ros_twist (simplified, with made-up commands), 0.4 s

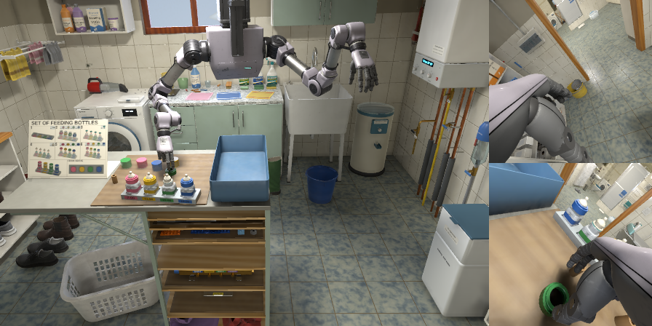R 340 -392 71, 0 -1 -100, 100 7 0, 67, tips 15 6 124, 24 88 126, 5 87 125, -11 40 66, -27 37 60. L 593 425 471, 0 0 -100, -100 0 0, 96, tips 15 12 123, 26 -105 124, 5 -106 125, -16 -106 122, -40 -102 103. Base. Camera 1881 -245 851, -88 13 -47, 16 99 -3

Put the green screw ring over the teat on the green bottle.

right_twist: {linear: {x: -0.022, y: -0.006, z: -0.029}, angular: {x: 0.00, y: 0.01, z: 0.17}}
right_gripper: {position: 0.067}
right_thumb: {thumb_x: 0.000, thumb_y: 0.000, thumb_z: 0.000}
right_index: {index_x: 0.000, index_y: 0.000, index_z: 0.000}
right_middle: {middle_x: 0.000, middle_y: 0.000, middle_z: 0.000}
right_ring: {ring_x: 0.000, ring_y: 0.000, ring_z: 0.000}
right_little: {little_x: 0.000, little_y: 0.000, little_z: 0.000}
left_twist: {linear: {x: 0.000, y: 0.000, z: 0.000}, angular: {x: 0.00, y: 0.00, z: 0.00}}
left_gripper: {position: 0.096}
left_thumb: {thumb_x: 0.000, thumb_y: 0.000, thumb_z: 0.000}
left_index: {index_x: 0.000, index_y: 0.000, index_z: 0.000}
left_middle: {middle_x: 0.000, middle_y: 0.000, middle_z: 0.000}
left_ring: {ring_x: 0.000, ring_y: 0.000, ring_z: 0.000}
left_little: {little_x: 0.000, little_y: 0.000, little_z: 0.000}
cmd_vel: {linear: {x: 0.000, y: 0.000}, angular: {z: 0.000}}
